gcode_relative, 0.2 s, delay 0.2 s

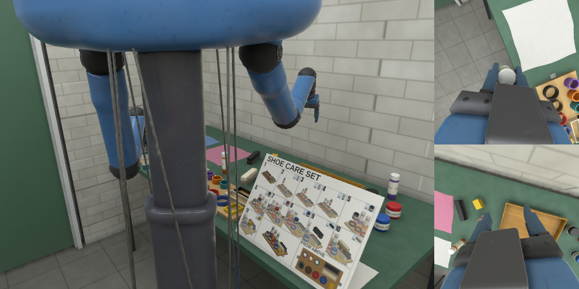R 660 -513 276, 32 -16 -94, -46 -89 -1, 71. L 556 258 161, 44 4 -90, 9 -100 0, 35. Base. Camera -823 -110 680, 94 2 -33, 1 -100 -3

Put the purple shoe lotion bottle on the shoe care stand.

T1 G91 G1 X-26.7 Y-34.0 Z-8.1 A0.5 B0.4 C-3.8 S71.0
T2 G91 G1 X0.0 Y0.0 Z0.0 A0.0 B0.0 C0.0 S0.0
